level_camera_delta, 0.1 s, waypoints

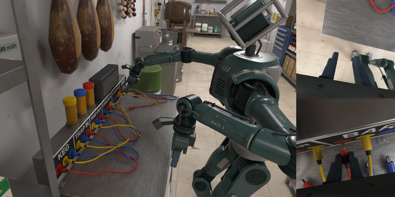R -124 580 1389, -40 91 6, 18 1 98, 16. L 104 505 616, -14 99 3, 18 0 98, 32. Base. Camera 647, 1 42 91, 100 -3 0

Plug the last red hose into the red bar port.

R493499502500501500484 L500500500 B500500500
